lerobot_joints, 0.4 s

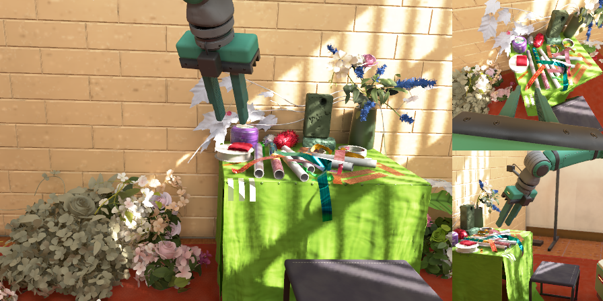R joints -48 4 30 72 -36 -62 -102, 570 43 133, 40 -39 -83, -72 -69 -3, 37. Camera -87 336 257, 89 -38 -26, -39 -92 3
{"j1.pos": -48.0, "j2.pos": 3.5, "j3.pos": 30.0, "j4.pos": 72.2, "j5.pos": -35.7, "j6.pos": -62.5, "j7.pos": -101.9, "grip.pos": 29}

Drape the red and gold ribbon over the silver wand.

{"done": true}
